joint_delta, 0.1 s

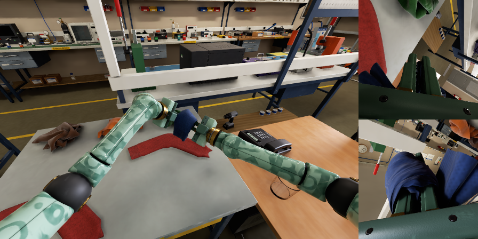R joints 56 40 -64 95 92 6 101, 631 -80 955, 71 71 2, -53 55 -65, 9. L joints 65 2 -41 73 61 -75 107, 676 -49 947, 54 -55 -64, 45 -46 77, 8. Torso joints 273. Base. Head -6 38. Camera 179 -9 1320, 78 -8 -61, -10 -99 0

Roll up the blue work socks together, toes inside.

R495510503512516501484501 L501500501501501498501498 B500500500 E500501
